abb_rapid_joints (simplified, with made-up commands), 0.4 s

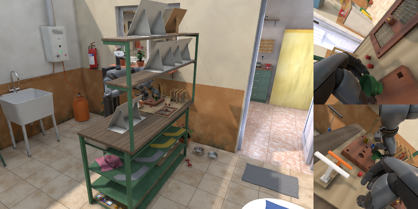R joints 42 52 -26 108 96 -87 -41, 529 -128 1055, 0 0 -100, -6 100 0, 23, tips 17 27 123, 25 66 124, 6 66 124, -13 40 67. L joints 91 51 -89 102 -122 91 -98, 540 118 1008, -9 33 -94, -96 -27 -1, 46, tips 16 -15 123, 26 -78 125, 6 -77 125, -13 -42 57. Torso joints 708. Base. Camera 1816 -1952 1857, -49 80 -36, 85 52 0
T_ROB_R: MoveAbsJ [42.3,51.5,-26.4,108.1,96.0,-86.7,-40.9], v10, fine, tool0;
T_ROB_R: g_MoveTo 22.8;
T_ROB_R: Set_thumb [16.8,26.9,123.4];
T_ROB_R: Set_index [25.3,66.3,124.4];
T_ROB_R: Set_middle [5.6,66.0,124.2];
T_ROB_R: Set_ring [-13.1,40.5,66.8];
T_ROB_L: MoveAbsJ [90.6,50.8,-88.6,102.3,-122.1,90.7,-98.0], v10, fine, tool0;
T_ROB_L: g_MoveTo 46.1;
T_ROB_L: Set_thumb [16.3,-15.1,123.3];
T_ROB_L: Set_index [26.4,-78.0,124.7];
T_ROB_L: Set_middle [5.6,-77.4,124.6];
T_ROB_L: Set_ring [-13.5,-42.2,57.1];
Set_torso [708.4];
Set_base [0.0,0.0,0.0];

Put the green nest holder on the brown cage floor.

T_ROB_R: g_MoveTo 23.1;
T_ROB_R: Set_thumb [16.9,26.6,123.5];
T_ROB_R: Set_index [25.3,66.2,124.4];
T_ROB_R: Set_middle [5.6,66.2,124.3];
T_ROB_R: Set_ring [-13.1,40.5,67.2];
T_ROB_L: MoveAbsJ [90.5,48.1,-88.4,109.5,-120.5,97.1,-88.1], v200, fine, tool0;
T_ROB_L: g_MoveTo 31.1;
T_ROB_L: Set_thumb [18.0,-31.4,120.7];
T_ROB_L: Set_index [25.5,-69.0,122.8];
T_ROB_L: Set_middle [5.6,-69.2,122.3];
T_ROB_L: Set_ring [-13.3,-41.5,57.7];
